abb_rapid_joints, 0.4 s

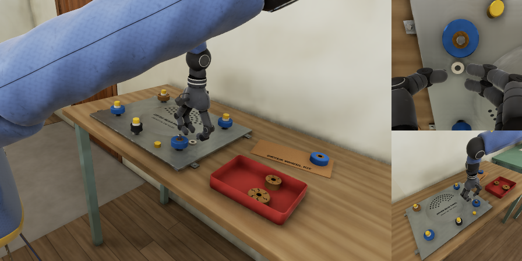R joints 124 33 -120 115 -69 21 78, 697 -151 34, 0 0 -100, -1 100 0, 30, tips 0 -27 159, 15 25 160, -15 25 160. Torso joints 515. Base. Camera 140 -768 466, 60 66 -45, 76 -65 6
MoveAbsJ [124.0,32.7,-119.9,114.5,-69.1,20.9,77.6], vmax, fine, tool0;
g_MoveTo 30.0;
Set_thumb [0.0,-27.5,158.9];
Set_index [15.2,24.9,159.8];
Set_middle [-15.2,25.2,159.9];
Set_torso [515.5];
Set_base [0.0,0.0,0.0];

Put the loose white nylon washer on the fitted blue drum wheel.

MoveAbsJ [123.4,32.8,-119.9,114.9,-68.8,19.8,77.9], vmax, fine, tool0;
g_MoveTo 29.2;
Set_thumb [0.0,-26.8,159.0];
Set_index [15.2,25.1,159.5];
Set_middle [-15.2,25.3,159.9];
